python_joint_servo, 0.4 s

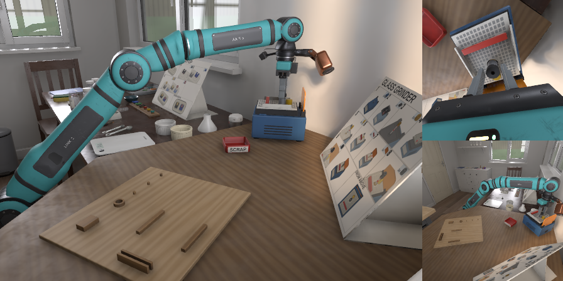R joints -29 39 44 0 97 35, 893 454 161, 0 0 -100, 10 99 0, 36. Base. Camera 884 -707 414, -21 91 -36, 98 22 0
arm.servo_j([-0.499, 0.673, 0.769, -0.001, 1.695, 0.603])
arm.gripper.move(0.036)
base.move(0.000, 0.000, 0.000)

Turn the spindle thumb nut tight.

arm.servo_j([-0.499, 0.678, 0.762, -0.001, 1.701, 0.713])
arm.gripper.move(0.000)
